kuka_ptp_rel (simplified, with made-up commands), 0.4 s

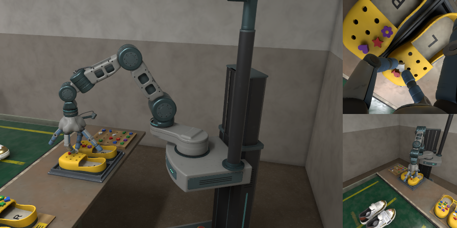R joints 49 -48 23 102 0 55 -63, 560 -134 76, 0 0 -100, 47 88 0, 17, tips 0 -18 158, 120 0 142, 0 18 158, -117 0 144. Torso joints 536. Base. Camera 451 1114 722, -24 -90 -37, -97 25 2

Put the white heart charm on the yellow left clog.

PTP_REL {A1 0.13, A2 -0.20, A3 -0.29, A4 0.68, A5 0.13, A6 -0.31, A7 0.52}
GRIP(1.6)
